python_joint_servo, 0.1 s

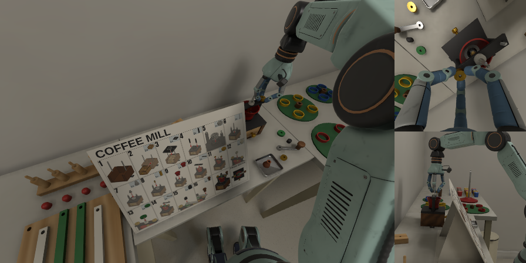R joints 9 21 70 8 82 -57, 519 -53 174, -5 11 -99, 68 73 5, 19, tips 0 -18 146, 16 8 146, -14 10 146. Torso joints 195. Camera 52 210 557, 61 0 -79, -1 -100 0
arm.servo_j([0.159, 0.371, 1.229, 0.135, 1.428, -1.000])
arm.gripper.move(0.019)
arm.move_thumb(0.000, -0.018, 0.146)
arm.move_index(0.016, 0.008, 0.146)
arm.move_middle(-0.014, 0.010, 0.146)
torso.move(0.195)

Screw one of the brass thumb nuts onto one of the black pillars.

arm.servo_j([0.164, 0.376, 1.218, 0.141, 1.441, -0.530])
arm.gripper.move(0.004)
arm.move_thumb(0.000, -0.006, 0.140)
arm.move_index(0.000, 0.001, 0.137)
arm.move_middle(0.001, -0.002, 0.137)
